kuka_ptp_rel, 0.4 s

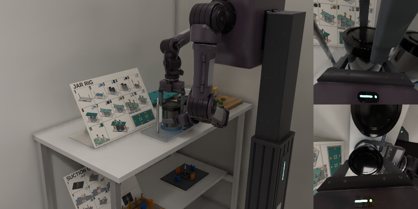R joints 78 12 -106 92 -72 -12 66, 395 0 103, 0 0 -100, -97 -25 0, 98. L joints -2 9 -76 75 70 -11 -156, 395 0 34, 95 0 -31, 0 -100 -1, 93. Torso joints 866. Base. Camera -567 1230 653, 61 -72 -33, -76 -65 0

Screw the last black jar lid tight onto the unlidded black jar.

R: PTP_REL {A1 -0.47, A2 0.28, A3 0.51, A4 -0.21, A5 -0.19, A6 -0.18, A7 5.64}
R: GRIP(85.0)
L: PTP_REL {A1 0.01, A2 -0.03, A3 0.02, A4 -0.11, A5 -0.04, A6 0.02, A7 0.07}
L: GRIP(80.0)
